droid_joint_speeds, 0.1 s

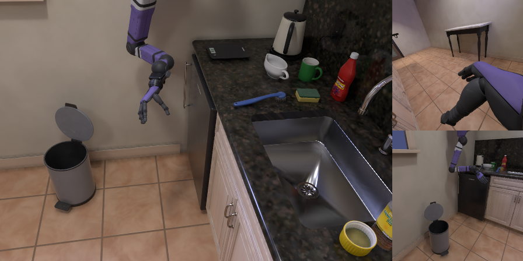R joints 57 -27 130 61 -37 48, -14 -362 867, 29 -69 -66, -91 -42 3, 93, tips 15 -10 122, 22 103 119, 4 105 123, -13 106 119, -28 102 98. Torso joints 267. Camera -88 -1477 1757, 17 74 -65, 98 -18 5

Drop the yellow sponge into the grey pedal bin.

[-0.25, 0.32, 0.19, 0.00, -0.30, -0.48, 0.00, 0.000, 0.000, 0.000, 0.000, 0.000, 0.000, 0.000, 0.000, 0.000, 0.000, 0.000, 0.000, 0.000, 0.000, 0.000, 0.000]
